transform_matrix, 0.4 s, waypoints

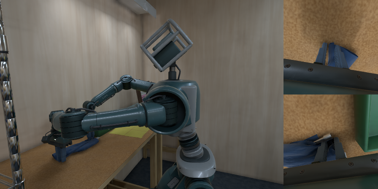R 526 -83 14, 0 1 -100, -21 -98 -1, 19. L 553 159 14, 1 0 -100, 97 -25 1, 20. Base. Camera 7 837 434, 20 -97 -14, -98 -20 -2
right matrix: 0.977 -0.214 0.005 0.526 -0.214 -0.977 0.006 -0.083 0.003 -0.007 -1.000 0.014; gripper: 0.019
left matrix: 0.246 0.969 0.006 0.553 0.969 -0.246 -0.001 0.159 0.000 0.006 -1.000 0.014; gripper: 0.020
base: 0.000 0.000 0.000

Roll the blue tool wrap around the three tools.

right matrix: 0.977 -0.214 0.002 0.527 -0.214 -0.977 -0.004 -0.076 0.003 0.003 -1.000 0.010; gripper: 0.005
left matrix: 0.246 0.969 -0.003 0.561 0.969 -0.246 -0.005 0.158 -0.005 -0.002 -1.000 0.009; gripper: 0.005
